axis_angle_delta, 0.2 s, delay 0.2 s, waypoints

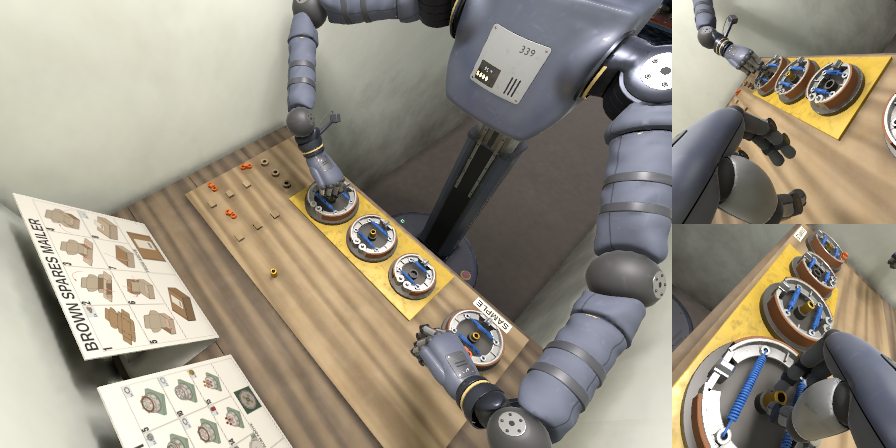R 406 -197 67, 0 2 -100, -1 100 2, 2, tips 15 36 124, 16 60 125, 7 45 63, -10 43 57, -22 42 51. L 564 273 145, 2 -24 -97, 44 87 -21, 31, tips 15 -24 124, 24 -70 125, 7 -70 126, -10 -40 66, -22 -39 60. Base. Camera 806 240 800, -39 -40 -83, -75 66 3

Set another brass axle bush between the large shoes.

right position: 0.1 -0.2 -1.8; rotation: -0.98 0.18 0.12 0.2; gripper: 0.1; thumb: 0.3 3.1 -1.5; index: 0.5 -3.1 -1.6; middle: 0.0 0.0 0.0; ring: 0.0 0.0 0.0; little: 0.0 0.0 0.0
left position: 0.1 -0.1 -0.1; rotation: 0.56 0.08 0.82 0.4; gripper: 3.1; thumb: 0.0 0.0 0.0; index: 0.0 0.1 0.0; middle: 0.0 0.0 0.0; ring: 0.0 0.0 -0.1; little: 0.0 0.0 0.0
base: 0.0 0.0 0.0
